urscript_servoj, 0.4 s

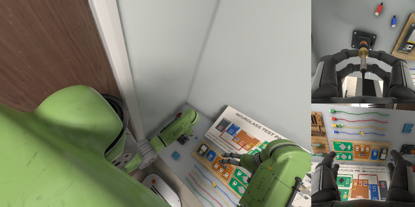R joints -1 -41 95 63 110 160 21, 416 -190 235, 0 0 -100, 0 100 0, 126, tips 18 -74 147, 18 74 147, -18 74 147, -18 -74 147. L joints -12 -21 62 59 136 125 -117, 457 122 85, 0 1 -100, 9 -100 -1, 14, tips 18 15 130, 18 -15 131, -18 -7 127, -18 6 127. Torso joints 804. Base. Camera 90 51 834, 48 43 -77, 66 -75 0
servoj([-0.0240, -0.7137, 1.6520, 1.1021, 1.9134, 2.7875, 0.3672]) # right
rq_move(0) # right
set_thumb([0.018, -0.074, 0.147]) # right
set_index([0.018, 0.074, 0.147]) # right
set_middle([-0.018, 0.074, 0.147]) # right
set_ring([-0.018, -0.074, 0.147]) # right
servoj([-0.2023, -0.3714, 1.0874, 1.0345, 2.3712, 2.1786, -2.0397]) # left
rq_move(226) # left
set_thumb([0.018, 0.015, 0.130]) # left
set_index([0.018, -0.015, 0.131]) # left
set_middle([-0.018, -0.007, 0.127]) # left
set_ring([-0.018, 0.006, 0.127]) # left
set_torso([0.804])
set_base([0.000, 0.000, 0.0000])

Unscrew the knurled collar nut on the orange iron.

servoj([-0.0238, -0.7118, 1.6518, 1.1002, 1.9135, 2.7875, 0.3670]) # right
servoj([-0.2320, -0.2576, 0.9232, 1.1242, 2.3334, 2.2408, -1.0745]) # left
rq_move(255) # left
set_thumb([0.018, 0.008, 0.126]) # left
set_index([0.018, -0.001, 0.124]) # left
set_middle([-0.018, -0.002, 0.124]) # left
set_ring([-0.018, 0.001, 0.124]) # left
set_base([0.000, 0.000, 0.0002])
